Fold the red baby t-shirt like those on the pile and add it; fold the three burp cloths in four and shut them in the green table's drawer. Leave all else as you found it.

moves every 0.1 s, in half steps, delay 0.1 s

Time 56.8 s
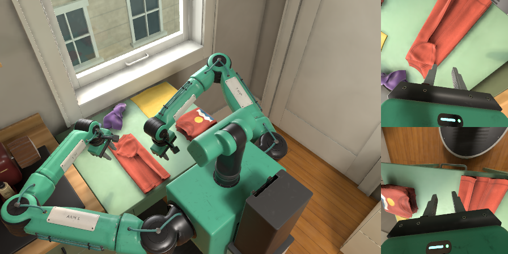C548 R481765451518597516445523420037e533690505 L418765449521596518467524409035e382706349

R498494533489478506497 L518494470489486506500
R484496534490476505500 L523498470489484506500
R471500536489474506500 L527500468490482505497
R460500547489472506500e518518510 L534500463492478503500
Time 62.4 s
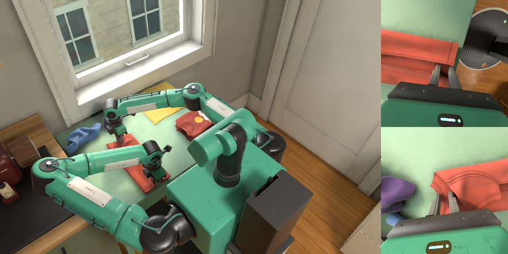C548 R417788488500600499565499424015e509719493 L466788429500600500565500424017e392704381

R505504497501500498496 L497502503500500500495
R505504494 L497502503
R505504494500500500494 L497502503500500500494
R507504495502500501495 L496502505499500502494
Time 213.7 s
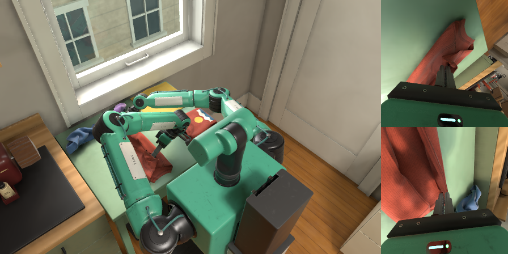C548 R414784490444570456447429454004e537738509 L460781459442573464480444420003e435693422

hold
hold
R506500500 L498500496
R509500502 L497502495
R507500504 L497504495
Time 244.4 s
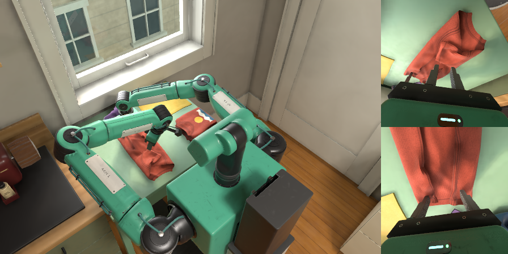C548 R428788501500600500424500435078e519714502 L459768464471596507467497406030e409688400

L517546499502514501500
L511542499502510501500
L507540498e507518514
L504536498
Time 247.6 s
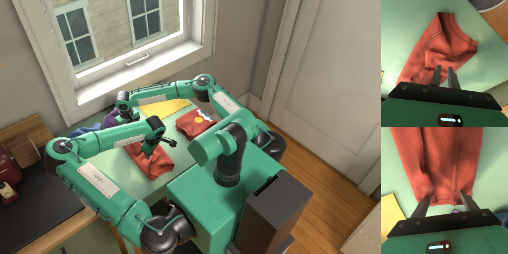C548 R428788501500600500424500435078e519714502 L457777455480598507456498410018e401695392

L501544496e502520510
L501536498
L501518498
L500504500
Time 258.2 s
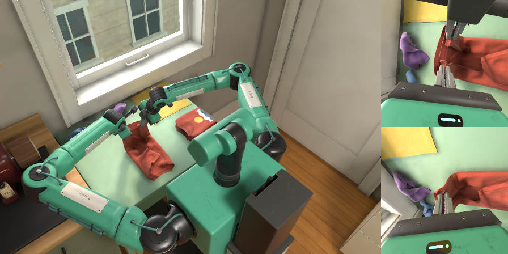C548 R445767496456589512556538426004e558709517 L429766483502586550556541428004e389701372

R504494495 L504494495503500503500
hold
hold
hold
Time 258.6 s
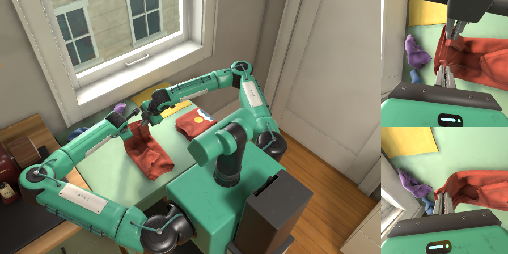C548 R446765495453587515555542428004e560707517 L430764482500584554554546429004e388700370

hold
B495500499
B483501499
B467503498
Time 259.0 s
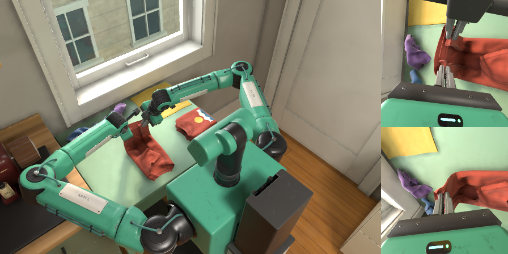C548 R447765494453587515555542428004e560707517 L431765482500584554554545429004e389700370

B454504497
B449505497
B450505498
B458504498
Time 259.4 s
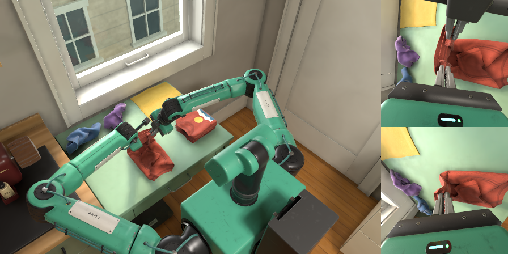C548 R461764478453587516554543427004e572707502 L444764465500584554553546429004e399700357

B472502498
B487501499
hold
hold
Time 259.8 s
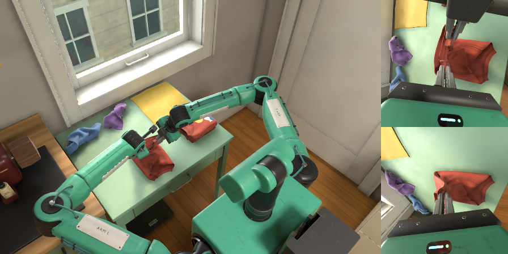C548 R467764470453587516554542427004e580707491 L450764458500584554553546429004e407700347

hold
hold
hold
hold
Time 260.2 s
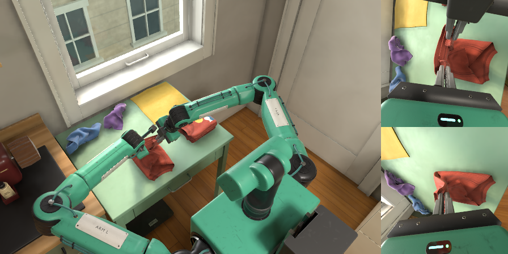C548 R466764470453587516554542427004e580707491 L450764458500584554553546429004e407700347

hold
hold
hold
R509506486508500509500 L506506487508498509500
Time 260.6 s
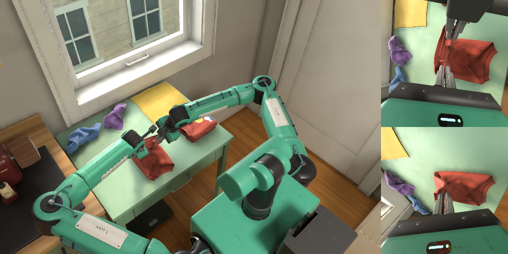C548 R466765471453587516554542427004e580707491 L450764458500584554553546428004e407700347

R513514475514500517500 L511514475516498518500
R517516470517498520500 L513518469516498521500
R514516470517498520500 L513518469516498521500
R513518475516498518500 L512520473516498518500
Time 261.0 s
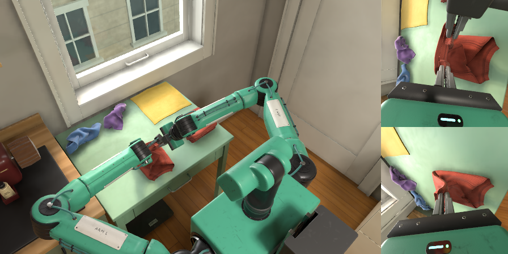C548 R469767466443579524549556433004e583710492 L452768453490578562547559434004e406701345

R512520476514498517500 L512520476516498519500
R512520476516498516500 L512520476514498517500
R512522476514498514500 L511520478513496516500
R512522479513498516500 L508524478514496514500
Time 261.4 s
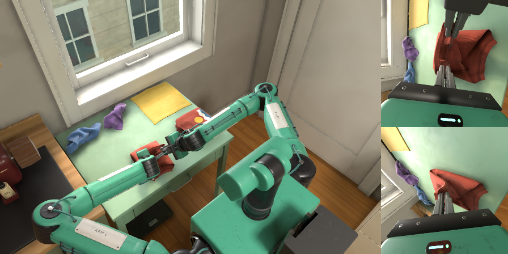C548 R472772461433568531542568440004e585717492 L454772448479568570540571442004e405707344

R511524481513496516500 L510524479514498514500
R510524479512496513500 L508524481512496513500
R510522482511498512500e503534497 L509522484511496512500
R507514488e500520497 L507516488
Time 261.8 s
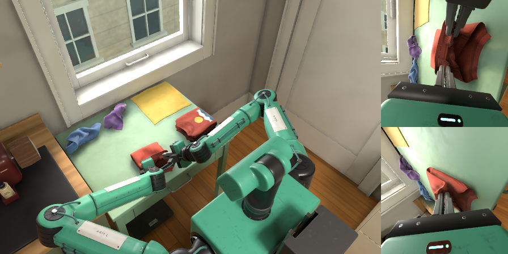C548 R474778456426557535535578448004e587726492 L456778444471559575533580450004e405715345

Re500504500
hold
hold
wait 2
R500504500 L499502502
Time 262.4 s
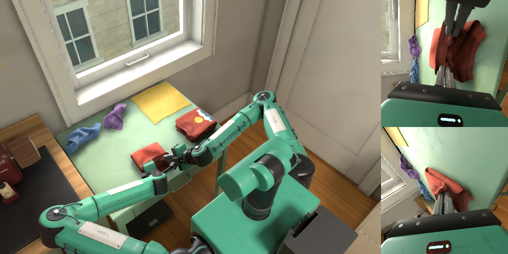C548 R474779456425555536534579449004e587728492 L457779443470557576532582452004e405718346

R499508502502500501509 L497506503502500501509
R497502503 L497502503
R497494503500500500509 L499494502500500500509
R497490503 L499490502
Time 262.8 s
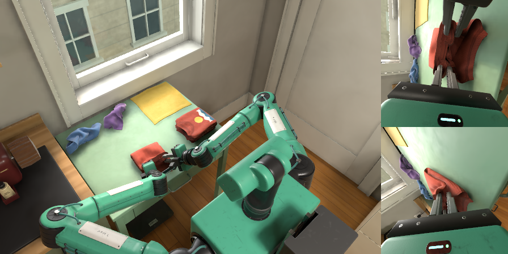C548 R474780456425555536534580450013e587729492 L456780444469556577532582452013e405719346

R497490503500500500508 L497490503500500500509
R498490506 L497490503e500486503
R500490503 L500490500
R512492486 L510492488
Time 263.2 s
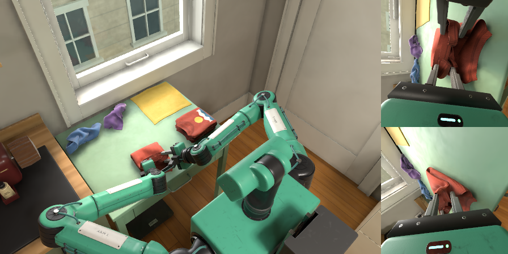C548 R473778457425555536534579449030e587728492 L456778444469557576532582452030e405717346

R523496472498500499500 L520494473499498502500
R529496469 L524494468497498500500
R526492472498500499500 L523492470
R522490477497500497500 L516492472497498497500
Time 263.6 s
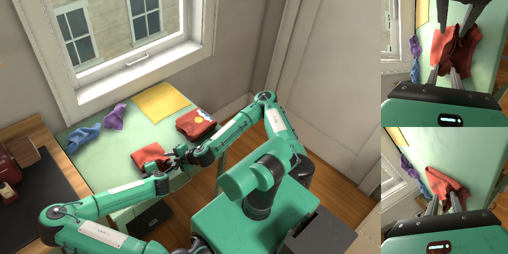C548 R477777453425556536534579449030e588728492 L459777440469557576532581451030e405716346

R521490481495500496504e504488501 L513490472495498496503
R520486485494502495500e507484504 L512486476494500495500
R519482490490504497507e509482502 L508484478493500496503
R519476495483506496500 L504480477491500492500
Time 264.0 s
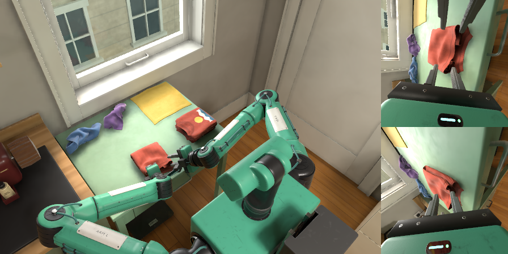C548 R481775449427559534536576446030e589726492 L462775435470561574535579449033e405715345

R521470500478510495510 L499474476488500490504
R523464504474512494500 L495468478486500488500e493458471
R520466507471512494500 L495470478486500488500e493460468
R512478505483508496500 L497482487491500492500e495478481
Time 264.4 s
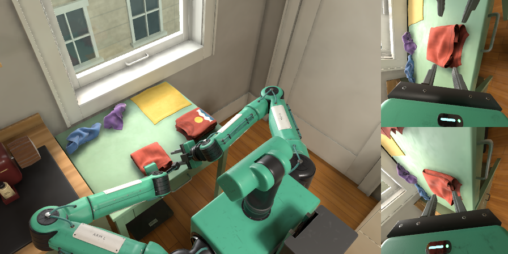C548 R486769449431566529534565432040e594721493 L462770430474569568540572443040e403708340

L500492494
hold
R501502498500500500500
hold
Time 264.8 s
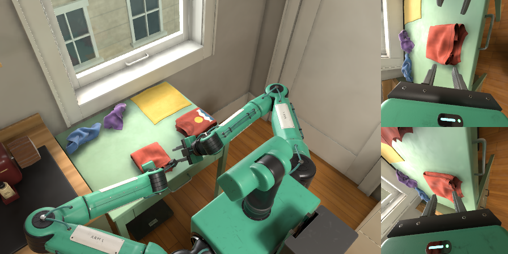C548 R487766450433570526533559426040e596719493 L461768428477572565542568440040e403705337

hold
hold
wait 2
R496494502491506498503 L504500493502500501504
R491492508483514496505 L504500485500498503507
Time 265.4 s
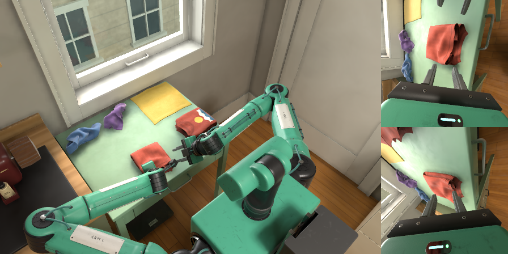C548 R487767450434570526533558426040e596719493 L461768428476572565542568440040e403705337

R488490511481516495500 L505500481500496503500
R491492511482516493503 L507500482499496502504
R491492511482516493500 L509502484499496502500
R489492509482516493500 L509502484500496503504
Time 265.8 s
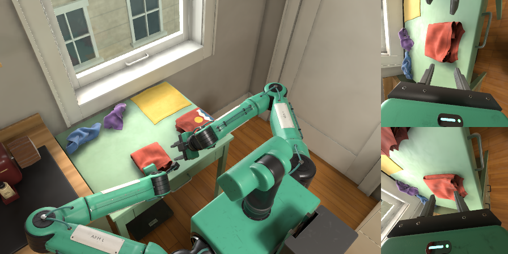C548 R485765453440577523525546415048e594717493 L462768425474572564542569441051e403706338

R488492511483518496500 L509502484
R489494509484516494505 L509502484500498503504
R491496508484516491500 L510502485500496503500
R489494509484518491500 L512504486500496503503
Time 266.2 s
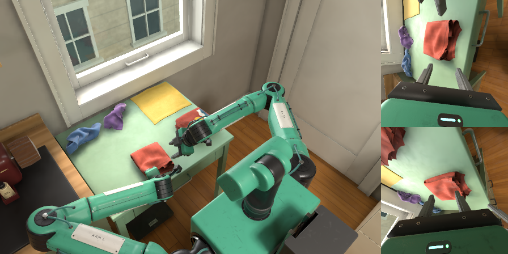C548 R482764455447582520516533407053e591717493 L464769422471571564542570442059e403707339

R488494508485518493500 L510504485
R489496509485516493505 L510502485500498503504
R488496508485516493500 L509502486500496503500
R489498509485518490500 L510504488500496503504e504498517
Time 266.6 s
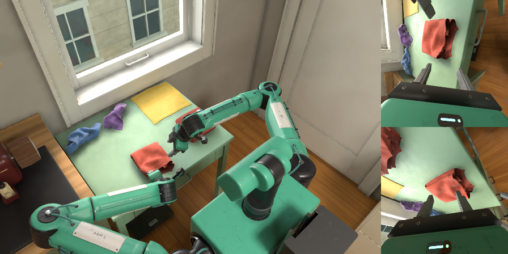C548 R480763458454587516505521402058e587716493 L466770419468570564542570443066e404708342

R491498508486518488500 L512504486500496503500
R489498507488518490505 L512504486500496503503
R489498507488518490500 L512506486500496503500
R486498507486518488500 L513506488500496503503
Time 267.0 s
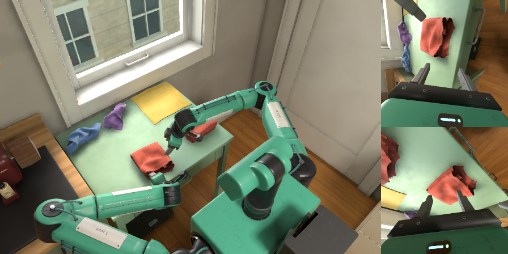C548 R477763460463592512493510401063e582715492 L468771416465570563543571444073e405708346

R485500506488518487500 L516508487500496503500
R485500506488518487505e464492493 L516508487500496503503
R485500503488520487500 L517510489502496504500
R485502503489520485500 L519512490500496506503
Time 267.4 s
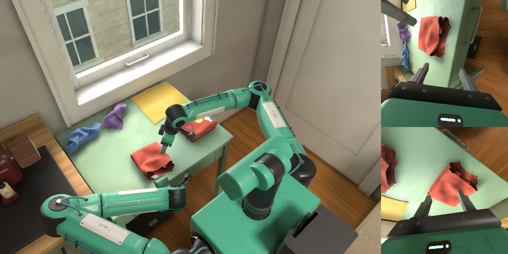C548 R474764461474596507479501402068e575714491 L471773414462569562543572446079e407711351

R482504503489520485500 L520512488499496504500
R482502503489520485505 L519510490500496503503
R482502500489520485500 L521512491502496504500e519508537
R482504500489520485500 L521512491502496504503e525498542
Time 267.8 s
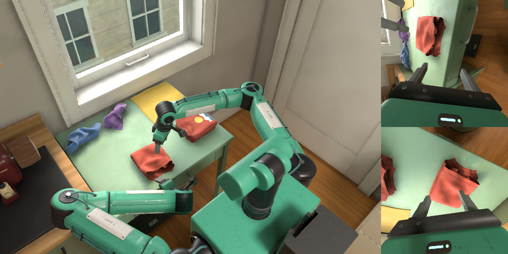C548 R470765462486599501464496407073e567714489 L476776412458568561543574447085e410715358

R482506500489520485500 L521512491502496504500e523494541
R482506500489520485505e459500487 L521512491500496503503e527496539
R482506500489520485500 L519510493499496504500e526500537
R483504499490518487500 L518508494500496503503e524498533
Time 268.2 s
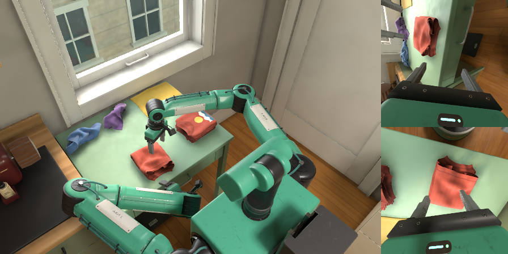C548 R465766462497600494450493414078e559715486 L480779410455566560542575449091e416714368

R483508499492518485500 L516510493500496503500e525498532
R484508500492518485505 L516510493500498503503e528492532
R486510498492516488500 L512508495500498503500e519492524
R488510498492516488500 L510504498502498501503e517484520
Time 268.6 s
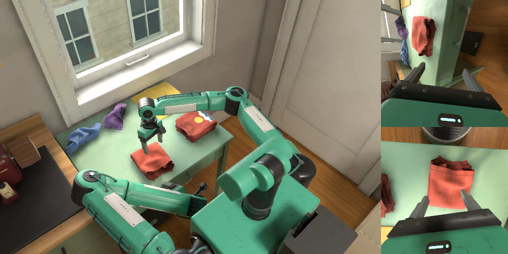C548 R462768462505599487439493421083e551715483 L483781409452565559542576450097e422714376

R491508498492516488500 L508502496e517480517
R491510498492516488500 L507504495e514486512
R490518499492520485500
R488530498490524481503 L501500498499500502500
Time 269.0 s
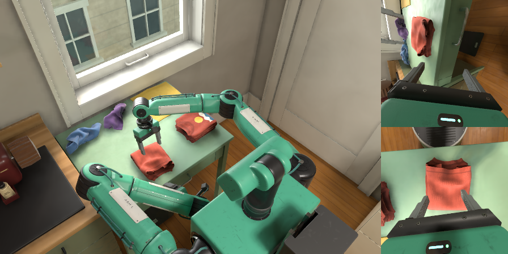C548 R459771462514597478428495431083e545717480 L484782409451564559542577451100e426711380

R491538498490522481500 L501498498
R494540498493516486500
R498536499
R500532500498502499500
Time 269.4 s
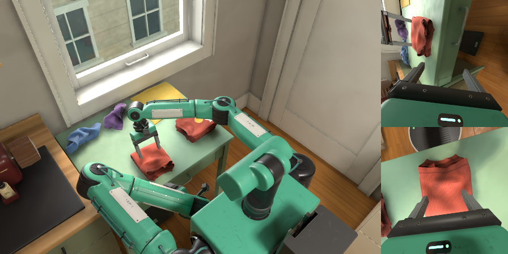C548 R457780462522593470418500442086e539722476 L484782409451564559541577451100e427710381

R501528498500500500497
R501526498500500500509
R501514498
hold
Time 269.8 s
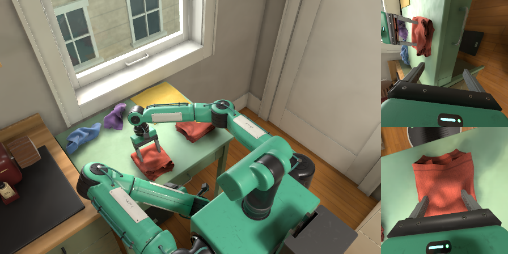C548 R457786462522593469418500442085e538726475 L484782409451564559541577451100e427710381

hold
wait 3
R506500490500498500500
R510500479
R512500473500496500500
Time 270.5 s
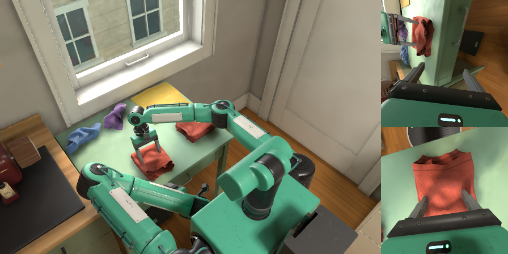C548 R457786462522593469419500442085e538727475 L484782409451564559541577451100e427710381

R511500475498496499500
R512502476
R512502476498498499500
hold
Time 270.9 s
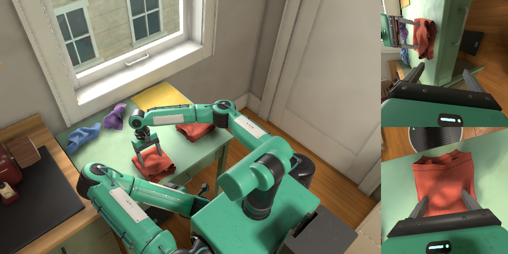C548 R459786457523592469420500440085e540727476 L484782409451564559541577451100e427710381

R504500493
hold
hold
R507502488500498500500e497496500
R512502476498496499500
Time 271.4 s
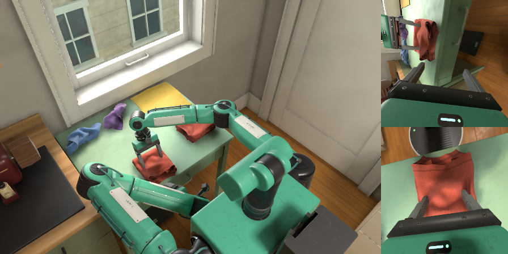C548 R460786455523592469420500440085e540728476 L484782409451564559541577451100e427710381

R513500472
R512500471500496500500
R513502472
R513502472498496499500
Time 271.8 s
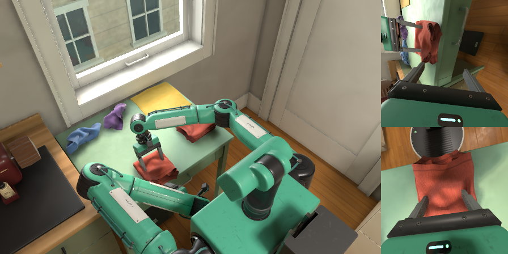C548 R462786450524592469422500438085e541727477 L484782409451564559541577451100e427710381

R513500472
R512502471498498499500
R513502472500496500500
R513502472
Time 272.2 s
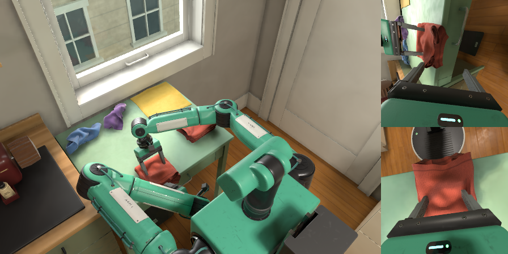C548 R464786445525592469423500436085e542728477 L484782409451564559541577451100e427710381

R513502472498498499500
R512502473498496499500
R510502482
hold
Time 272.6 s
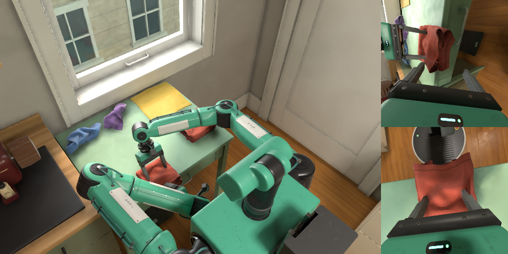C548 R466786439526592469425499434085e542729477 L484782409451564559541577451100e427710381

hold
hold
hold
L500512506509500508503e525496523
L501524514520500517505e557494553
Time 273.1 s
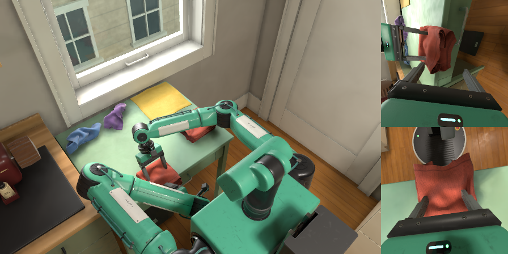C548 R467786438526592470425500434085e542729477 L484782409450563559541577452100e427710381

L501526517523500519500e568496559
L499524517520500517500e567496551
L495520519518500515500e562492544
L492516522515500513505e554488535
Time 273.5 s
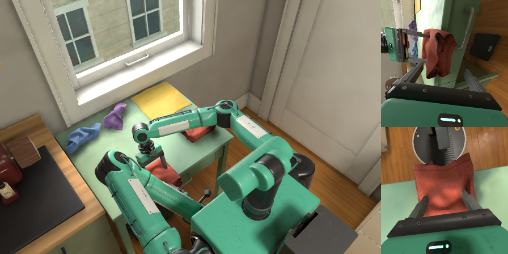C548 R467786438526592469425499434085e542729477 L484788413443546568530589465105e440710392

L490512521512500510500e534496521
L488506521509500508500e515502507
L482502527508500506500e502492501
L477500533506498505500
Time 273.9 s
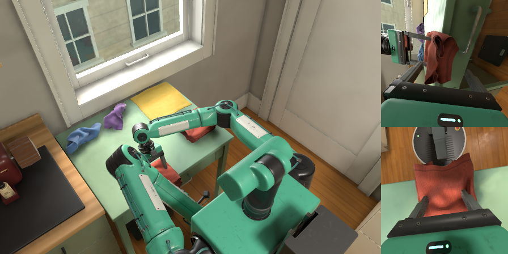C548 R467786438526592469425499434085e542729477 L481791418440536572523593473110e448709398

L472498537505500504500
L469498537503500503500
L474496531
L484494523502500501500
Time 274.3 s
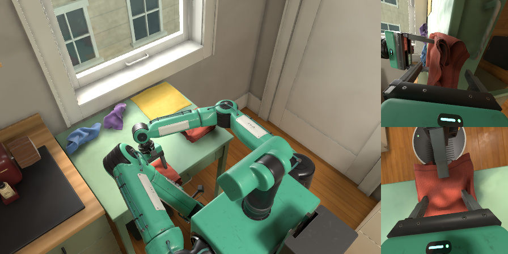C548 R467786438526592469425499434085e542729477 L475791426438532572520595476110e447705397

L493488512
L499484502
L501488498
L501494498
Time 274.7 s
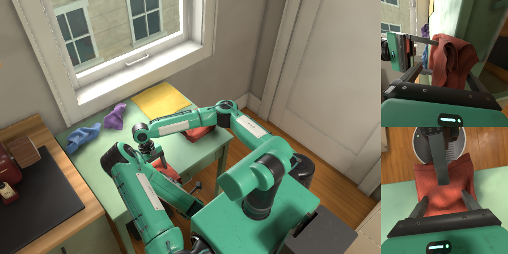C548 R467786438526592469425499434085e542729477 L473789428439531573520595476110e446702395

hold
hold
L504492495
L506486492500500500490
L509482486
